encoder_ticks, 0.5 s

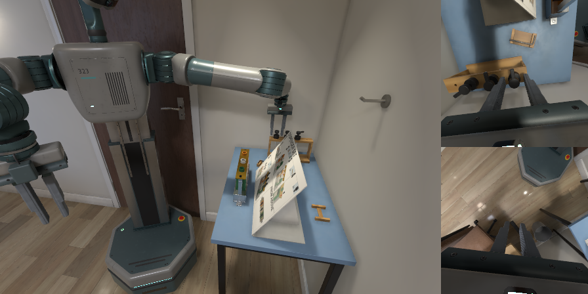R joints 90 24 -89 102 -89 91 -123, 582 -57 1066, 0 0 -100, -36 93 0, 26. L joints 82 54 111 92 -84 -76 9, 39 808 927, 0 0 -100, -39 -92 0, 47. Torso joints 800. Base. Camera 1012 246 1431, -85 20 -48, 23 97 -1
3075,2320,1040,3203,1031,3084,646,26,2978,2662,3308,3098,1092,1179,2153,47,800,0,0,2048

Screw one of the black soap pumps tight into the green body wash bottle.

3075,2320,1040,3203,1031,3085,646,26,2968,2665,3331,3089,1094,1194,2158,7,800,0,0,2048
